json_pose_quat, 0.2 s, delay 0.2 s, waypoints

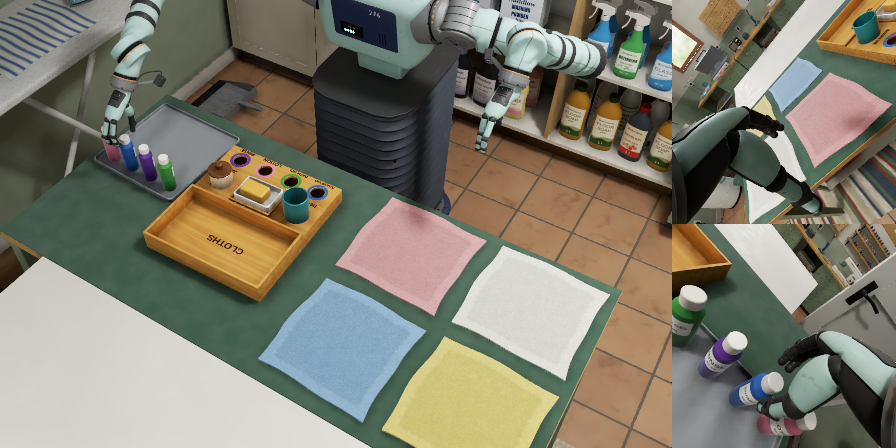R 655 -359 111, 0 0 -100, 100 1 0, 46, tips 13 10 104, 18 69 105, 4 69 105. L 342 444 236, 0 0 -100, -100 0 0, 81, tips 13 10 103, 18 -89 104, 3 -89 105. Base. Camera 1566 830 1333, -56 -36 -74, -52 85 -2
{"right": {"position": [0.655, -0.359, 0.111], "rotation": [0.002, -0.704, -0.711, 0.000], "gripper": 0.046, "thumb": [0.013, 0.010, 0.104], "index": [0.018, 0.069, 0.105], "middle": [0.004, 0.069, 0.105]}, "left": {"position": [0.342, 0.444, 0.236], "rotation": [0.001, 0.707, -0.708, 0.000], "gripper": 0.081, "thumb": [0.013, 0.010, 0.103], "index": [0.018, -0.089, 0.104], "middle": [0.003, -0.089, 0.105]}, "base": [0.000, 0.000, 0.000]}

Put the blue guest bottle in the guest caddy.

{"right": {"position": [0.655, -0.359, 0.103], "rotation": [0.001, -0.704, -0.710, 0.000], "middle": [0.004, 0.070, 0.105]}}
